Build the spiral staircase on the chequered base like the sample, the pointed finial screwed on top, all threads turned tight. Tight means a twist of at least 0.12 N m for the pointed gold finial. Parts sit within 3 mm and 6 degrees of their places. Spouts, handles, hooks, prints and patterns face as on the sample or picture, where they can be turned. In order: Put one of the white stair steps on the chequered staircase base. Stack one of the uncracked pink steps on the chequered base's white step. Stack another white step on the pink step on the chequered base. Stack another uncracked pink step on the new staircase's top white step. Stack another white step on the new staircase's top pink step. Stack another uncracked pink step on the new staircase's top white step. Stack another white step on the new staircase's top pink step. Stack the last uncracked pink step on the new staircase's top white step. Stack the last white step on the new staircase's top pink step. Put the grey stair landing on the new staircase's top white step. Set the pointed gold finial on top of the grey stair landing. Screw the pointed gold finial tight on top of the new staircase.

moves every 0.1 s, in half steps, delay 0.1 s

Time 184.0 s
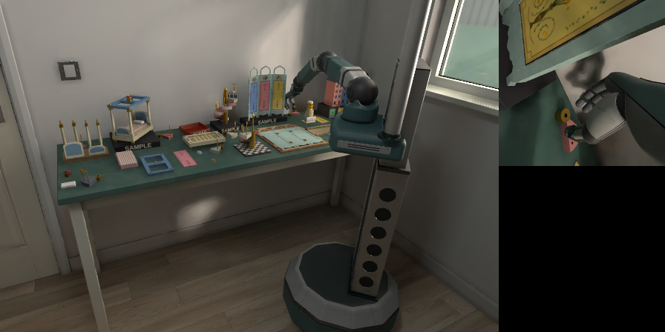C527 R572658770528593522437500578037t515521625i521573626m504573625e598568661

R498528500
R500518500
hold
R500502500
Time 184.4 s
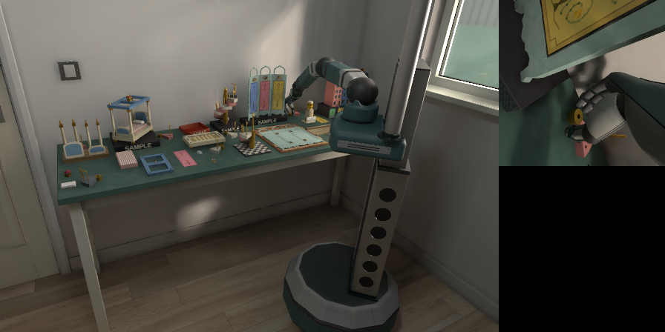C527 R572665770528593522437500577037t515521625i521573626m504573625e597574662

hold
hold
Rt500506500i500494500m500496501
hold
Rt500506500i500494500m500495500
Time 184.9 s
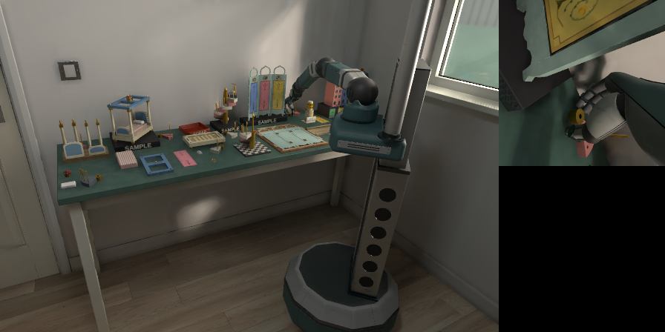C527 R572665770528593522437500577033t515523625i521570626m504571626e597574662

Rt500505500i500494500m500494500
Rt500505500i500494500m500494500
Rt500505500i500494500m500494500
Rt500500499m500499500
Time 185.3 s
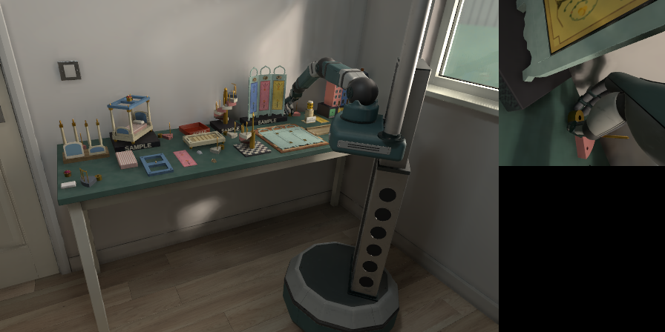C527 R572665770528593522437500577021t515529625i521563626m504565626e597574662

Rt501509497i499494498m500497498
Rt501518494i499490496m501494497
Rt502525491i499486494m501492496
hold
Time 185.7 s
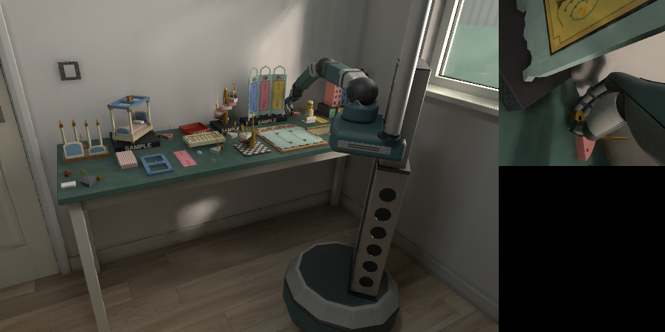C527 R572665770528593522437500577018t515530624i521561625m504564625e597574662

Rt502523492m500492497
Ri499486495
hold
hold
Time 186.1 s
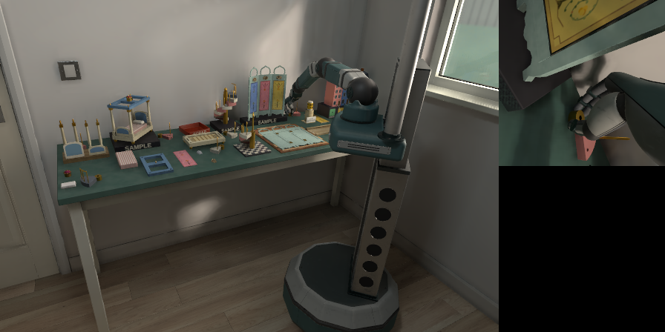C527 R572665770528593522437500577017t516531624i521561625m504564625e597574662

R500488500
R500472500
R500456498
R500440500
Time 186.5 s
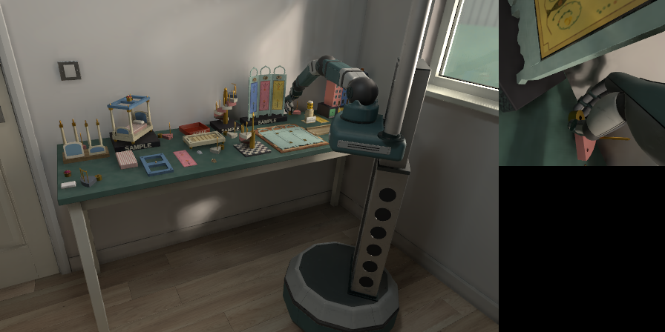C527 R572661770528593522437500577017t516531624i521561625m504564625e597571662

R500424500
R500410500
R500400498
R500396498
